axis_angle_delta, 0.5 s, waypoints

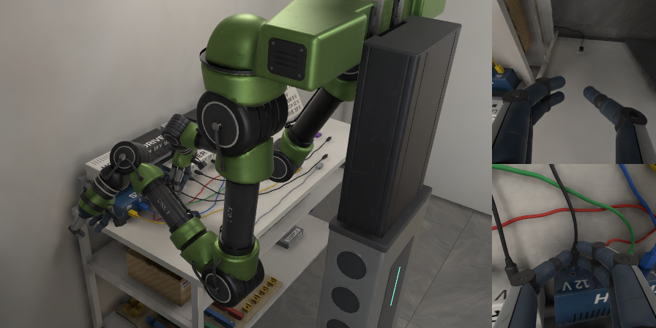R 609 -164 813, 7 20 -98, -16 97 19, 5, tips 0 -11 145, 12 12 146, -12 11 147. L 493 275 971, 43 -1 -90, 1 100 0, 24, tips 0 21 145, 12 -20 147, -12 -20 147. Base. Camera -384 870 1764, 49 -70 -51, -81 -59 3

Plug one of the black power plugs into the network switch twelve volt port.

right position: 1.3 -0.1 0.0; rotation: 0.76 0.03 0.65 1.6; gripper: 0.0; thumb: 0.0 1.2 -0.5; index: 0.0 -1.0 -0.4; middle: 0.0 -1.2 -0.5
left position: 0.0 0.0 0.0; rotation: -1.00 0.07 0.04 0.1; gripper: 2.4; thumb: 0.0 0.0 0.0; index: 0.0 0.0 0.0; middle: 0.0 0.0 0.0
